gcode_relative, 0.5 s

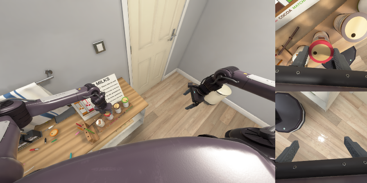R 386 -420 250, 9 25 -96, 94 -34 0, 110. L 452 174 132, 0 0 -100, -19 -98 0, 57. Base. Camera 125 -15 832, 57 -10 -82, -18 -98 0

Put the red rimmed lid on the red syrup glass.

T2 G91 G1 X0.8 Y0.4 Z-3.2 A0.0 B0.0 C0.0 S47.8
